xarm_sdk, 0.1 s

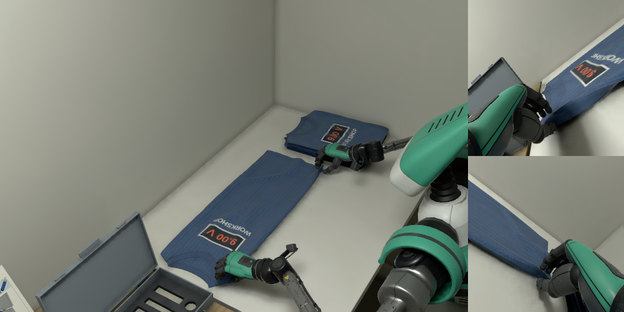R 591 -308 27, 46 2 -89, 89 -1 46, 16, tips 15 30 125, 21 60 126, 4 62 126, -12 61 122, -28 63 109. L 594 307 33, 47 0 -88, -88 0 -47, 17, tips 15 -29 125, 21 -61 125, 4 -62 125, -13 -62 122, -28 -64 109. Base. Camera -79 1255 1255, 46 -68 -57, -84 -54 -4
right.set_servo_cartesian([591.4, -308.0, 27.1, 152.5, -1.1, 90.0])
right.set_gripper_position(140)
right.move_thumb(14.7, 30.3, 125.4)
right.move_index(20.6, 60.3, 125.6)
right.move_middle(3.7, 61.9, 125.7)
right.move_ring(-12.4, 60.9, 121.7)
right.move_little(-27.7, 63.1, 109.4)
left.set_servo_cartesian([594.2, 307.1, 32.5, -151.9, 0.0, -89.8])
left.set_gripper_position(151)
left.move_thumb(14.5, -29.3, 124.8)
left.move_index(21.4, -61.1, 125.0)
left.move_middle(3.9, -61.7, 125.3)
left.move_ring(-12.6, -61.6, 121.9)
left.move_little(-27.6, -64.0, 109.4)
base.move(0.0, 0.0, 0.0)

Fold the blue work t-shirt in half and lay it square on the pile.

right.set_servo_cartesian([582.8, -308.3, 28.2, 152.6, -1.1, 90.0])
right.set_gripper_position(163)
right.move_thumb(14.8, 28.8, 124.3)
right.move_index(20.7, 64.1, 125.6)
right.move_middle(3.7, 64.6, 125.2)
right.move_ring(-12.4, 64.8, 121.7)
right.move_little(-27.7, 66.9, 109.4)
left.set_servo_cartesian([585.5, 306.3, 33.7, -152.0, 0.0, -89.9])
left.set_gripper_position(188)
left.move_thumb(14.3, -28.3, 124.8)
left.move_index(21.4, -65.4, 125.5)
left.move_middle(3.9, -65.4, 125.3)
left.move_ring(-12.6, -66.4, 121.8)
left.move_little(-27.6, -68.2, 109.4)
base.move(0.1, 0.0, 0.0)
